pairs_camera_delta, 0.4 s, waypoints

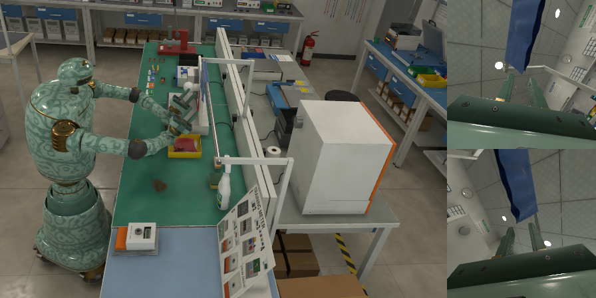R -152 -187 1869, 67 -64 -38, -74 -48 -48, 30. L -177 -307 2042, 67 -63 -38, 73 50 46, 31. Base. Camera 2107, 9 -81 -58

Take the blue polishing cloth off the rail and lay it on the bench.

R: position x=+38 y=-39 z=-17 rotation rx=+0.6 ry=+3.9 rz=-5.3 | L: position x=+37 y=-36 z=-22 rotation rx=+0.6 ry=+4.3 rz=-5.7 | base forward=+0 left=+0 turn_left=+0.0
